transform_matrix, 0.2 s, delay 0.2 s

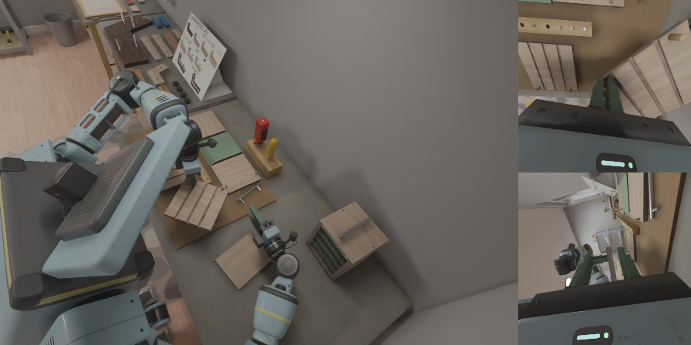R 549 -96 151, 1 100 0, 1 0 -100, 45. L 426 116 171, -2 0 -100, -17 -98 0, 6. Base. Camera 266 -427 944, 39 46 -79, 84 -53 11
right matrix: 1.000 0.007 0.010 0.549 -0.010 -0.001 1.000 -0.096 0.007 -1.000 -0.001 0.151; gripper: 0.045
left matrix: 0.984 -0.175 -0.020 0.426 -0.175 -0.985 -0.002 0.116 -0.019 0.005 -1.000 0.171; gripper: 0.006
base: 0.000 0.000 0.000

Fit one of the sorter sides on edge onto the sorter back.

right matrix: 1.000 0.007 0.010 0.549 -0.010 -0.001 1.000 -0.095 0.007 -1.000 -0.001 0.151
left matrix: 0.973 0.232 -0.016 0.453 0.232 -0.973 -0.010 0.130 -0.018 0.006 -1.000 0.171; gripper: 0.000
